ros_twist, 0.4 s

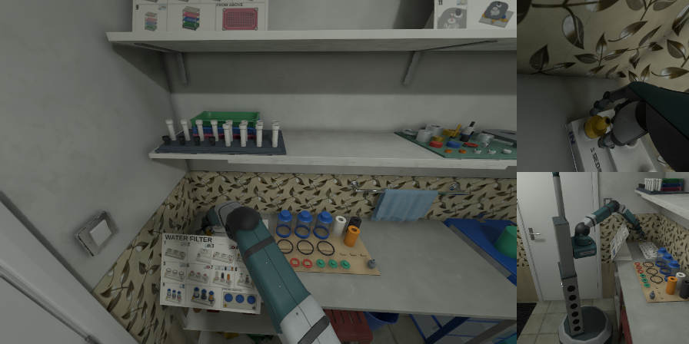R 738 236 73, 0 0 -100, 95 31 0, 8, tips -4 31 124, 33 62 125, 6 44 72. Base. Camera 27 149 847, 83 -23 -50, -27 -96 0

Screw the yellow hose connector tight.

twist: {linear: {x: 0.000, y: 0.000, z: 0.000}, angular: {x: 0.00, y: 0.00, z: 0.00}}
gripper: {position: 0.000}
thumb: {thumb_x: 0.018, thumb_y: 0.002, thumb_z: -0.003}
index: {index_x: -0.011, index_y: -0.004, index_z: -0.003}
middle: {middle_x: 0.000, middle_y: 0.000, middle_z: 0.000}
cmd_vel: {linear: {x: 0.000, y: 0.000}, angular: {z: 0.000}}
